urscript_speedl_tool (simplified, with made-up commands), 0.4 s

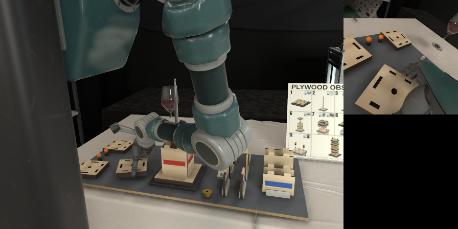R -150 455 910, -23 97 4, -9 -6 99, 96, tips 22 -15 122, 21 101 124, 3 99 125, -13 98 122, -27 109 99. Base. Camera 498, -1 29 96, 100 5 0

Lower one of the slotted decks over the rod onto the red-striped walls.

speedl(in_tool([0.011, 0.001, -0.050, 0.00, 0.00, 0.00]), a=5)
rq_move(31)
set_thumb([0.000, 0.000, 0.000])
set_index([0.000, 0.000, 0.000])
set_middle([0.000, 0.000, 0.000])
set_ring([0.000, 0.000, 0.000])
set_little([0.000, 0.000, 0.000])
set_base([0.000, 0.000, 0.000])
